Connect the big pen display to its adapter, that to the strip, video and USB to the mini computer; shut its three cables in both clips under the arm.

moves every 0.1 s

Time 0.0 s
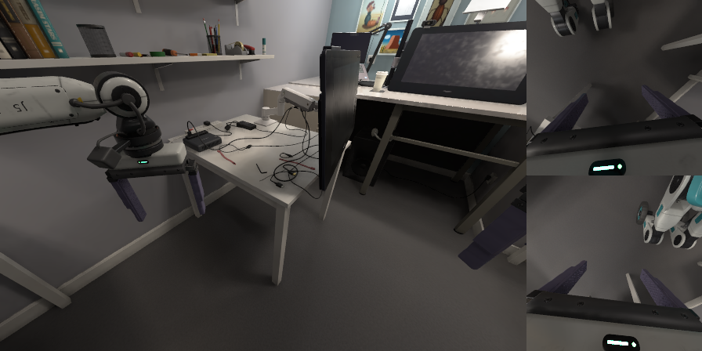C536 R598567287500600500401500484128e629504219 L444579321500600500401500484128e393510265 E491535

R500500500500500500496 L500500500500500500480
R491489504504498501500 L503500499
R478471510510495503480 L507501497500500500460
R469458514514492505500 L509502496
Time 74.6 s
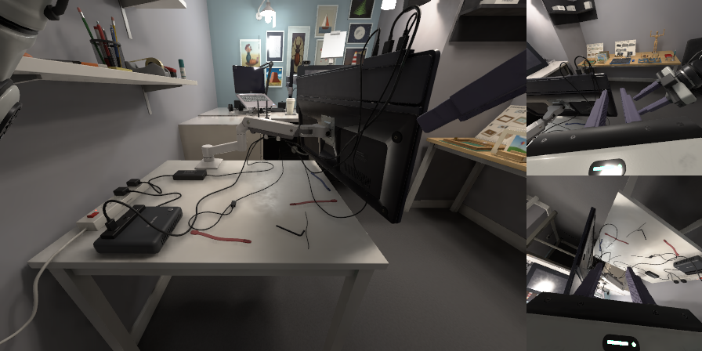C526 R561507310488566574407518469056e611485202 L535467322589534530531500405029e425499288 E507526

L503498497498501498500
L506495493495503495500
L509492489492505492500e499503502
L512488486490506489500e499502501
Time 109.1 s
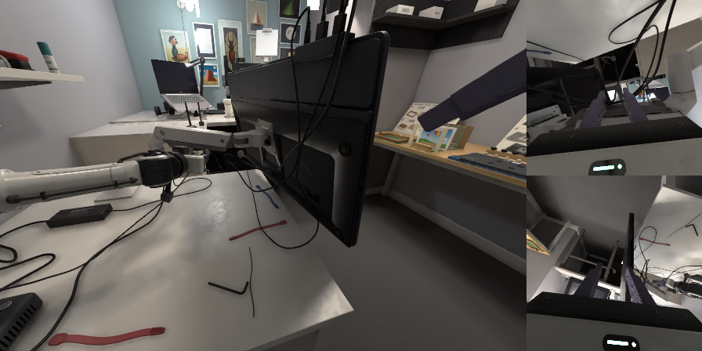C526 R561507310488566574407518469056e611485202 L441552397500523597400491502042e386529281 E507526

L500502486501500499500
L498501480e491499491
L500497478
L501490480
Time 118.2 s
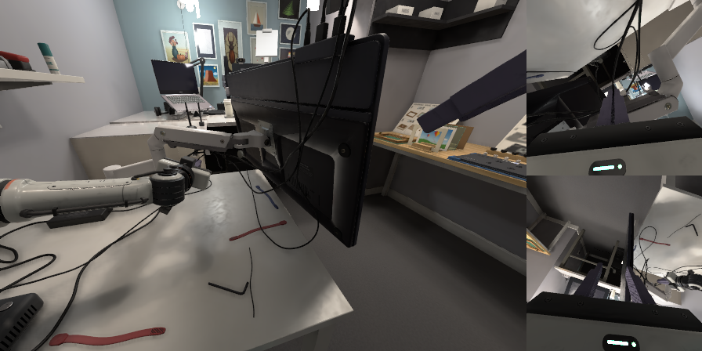C526 R561507310488566574407518469056e611485202 L440555391487517598407465494003e388531283 E507526

hold
L495497500500501511500e501492499
L490494499500501522500
L488493498499501526500
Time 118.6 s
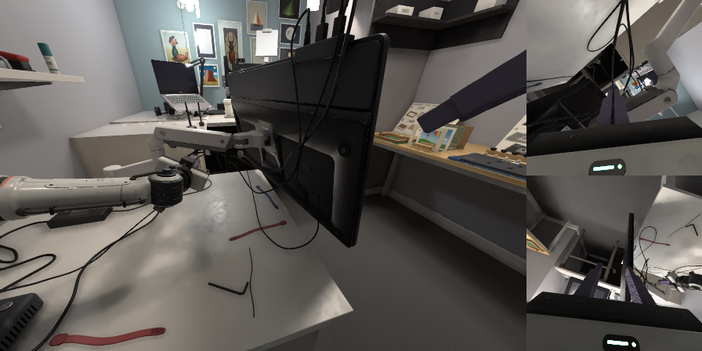C526 R561507310488566574407518469056e611485202 L438554391485515598414450495003e388528283 E507526

L487494499499500526500
L486492501500500525500
L484491502501500525500e498493496
L482491504501500525500e499491496
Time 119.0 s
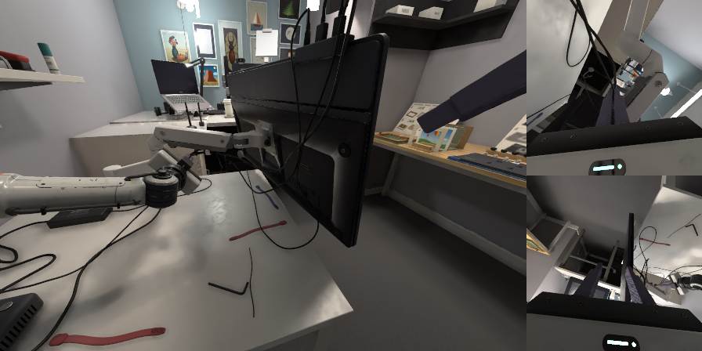C526 R561507310488566574407518469056e611485202 L432551391481509598439421495003e387525281 E507526

L482491506501500523500e497497496
L488494511500500514500e498506500
L494499516
L498501518500501499500
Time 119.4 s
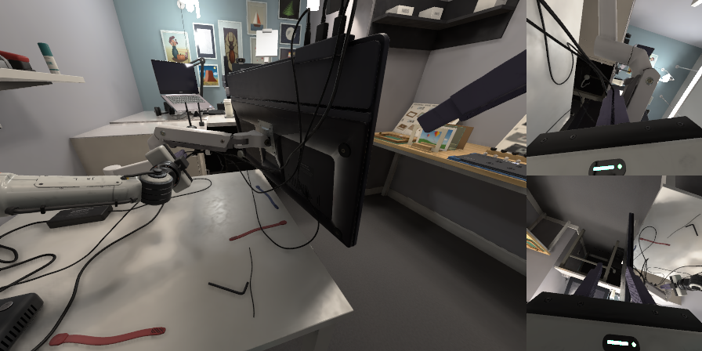C526 R561507310488566574407518469056e611485202 L426548396480504598459409495003e387526281 E507526

L499502516499502494500
L498506510498502484500
L498510504498502473500
L498512501498502467500e490510493
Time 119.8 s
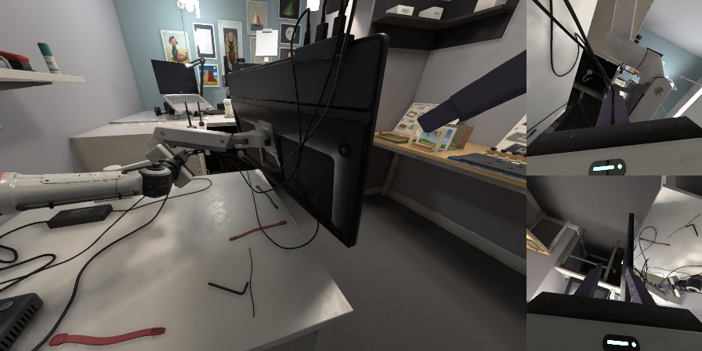C526 R561507310488566574407518469056e611485202 L426551401484510598438421498003e386528281 E507526

L499513500498502464500e489511492
L499513499498501461500e489511491
L499513499498500462500
L499507500499500477500
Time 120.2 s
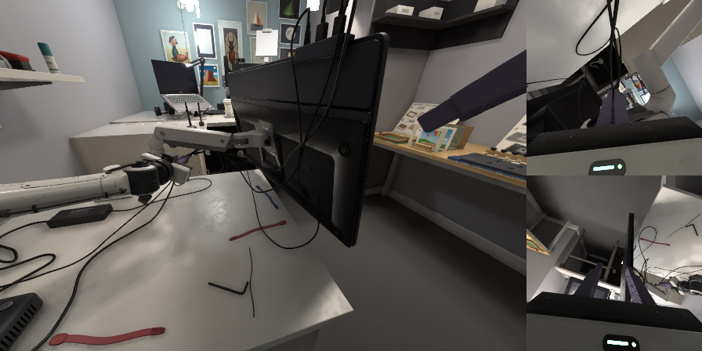C526 R561507310488566574407518469056e611485202 L425556401494519598405467500003e382533278 E507526

L499502500500500492500
hold
hold
hold
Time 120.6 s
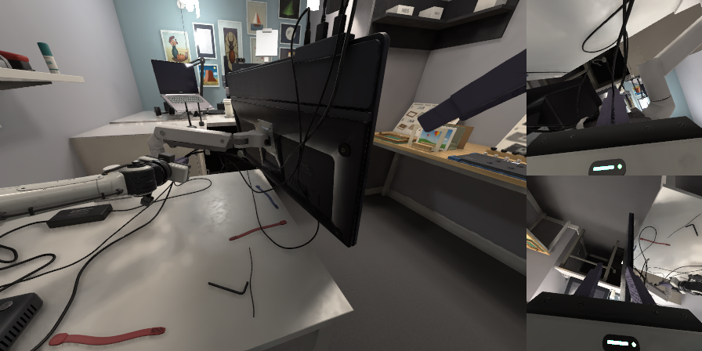C526 R561507310488566574407518469056e611485202 L425557401495519598403474500003e381534277 E507526

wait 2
L499500500500500500517
L497499499
L496499494500500497500
L497499489501501494500
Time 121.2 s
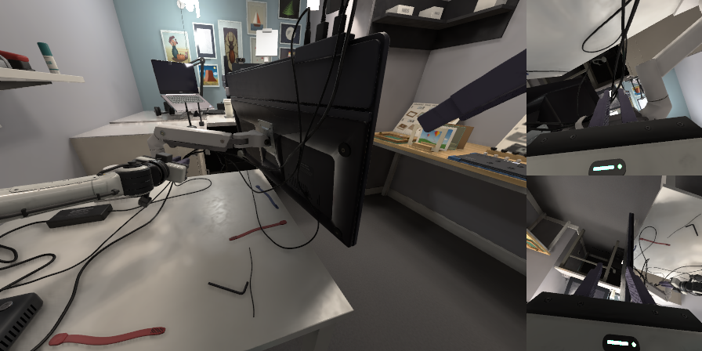C526 R561507310488566574407518469056e611485202 L424556399496519598403477501020e380534276 E507526

L498498484501501493500
L498495481500501493500
L499491480499501492500
L501487480498501492506
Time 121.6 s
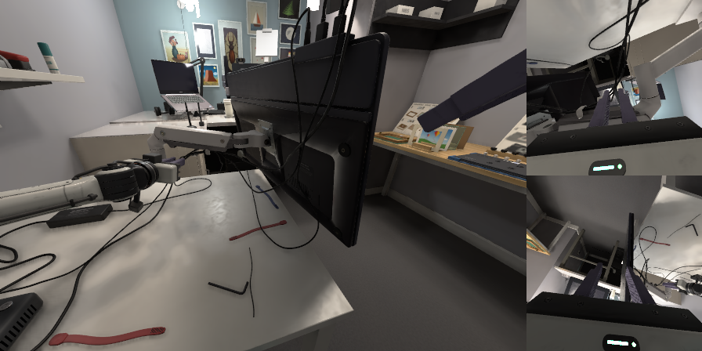C526 R561507310488566574407518469056e611485202 L424553391500520598401489502020e375536269 E507526

L504486480497500495500
L508487481498500498514
L518494485e502493502
L529502492499500500508e510493514
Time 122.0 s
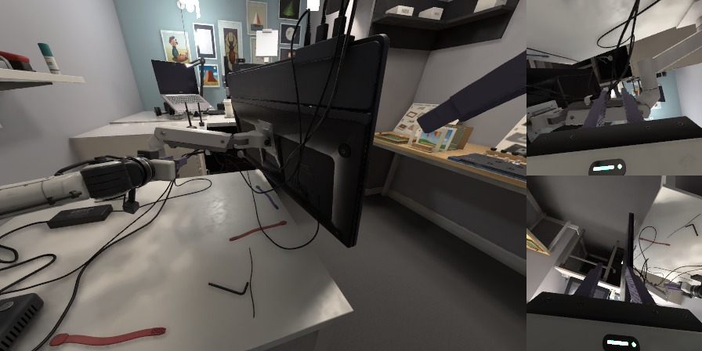C526 R561507310488566574407518469056e611486202 L430550383501522598400492503042e373534266 E507526

L536509504e518495525
L535515513
L521511510
L507504503
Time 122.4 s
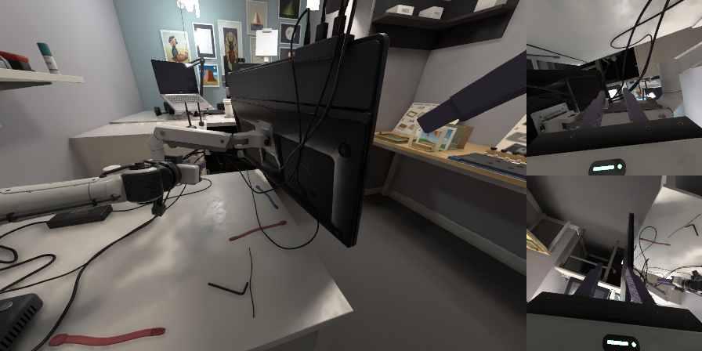C526 R561507310488566574407518469056e611485202 L441554387500523597400492502042e380533276 E507526

hold
hold
hold
hold
